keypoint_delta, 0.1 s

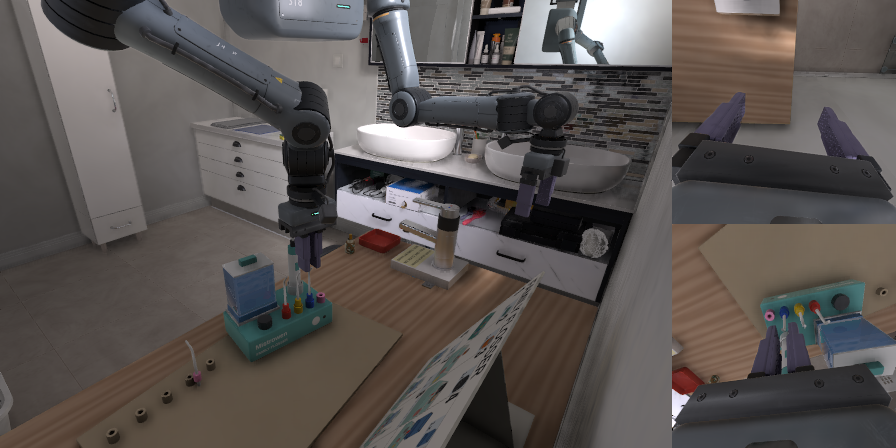R -50 356 620, 0 100 0, -80 0 -60, 13. L 451 307 795, 0 100 0, 76 0 65, 94. Base. Camera 1320, 0 41 91, 100 0 0

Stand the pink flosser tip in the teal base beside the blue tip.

R500476499507500501492500499 L500500500
